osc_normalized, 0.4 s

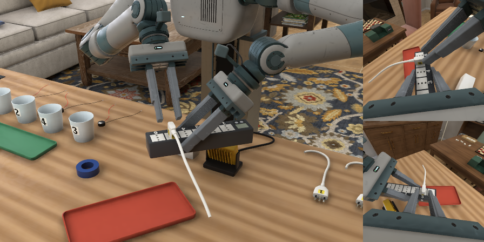R 665 291 197, 44 55 -71, 78 -63 0, 30. L 655 324 142, 58 -46 -68, -62 -78 0, 50. Camera 1270 784 605, -70 -53 -48, -60 80 -1

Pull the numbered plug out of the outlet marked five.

[0.050, 0.063, -0.079, 0.000, 0.000, 0.000, 0.53, 0.004, -0.004, -0.004, 0.000, 0.000, 0.000, 0.38]
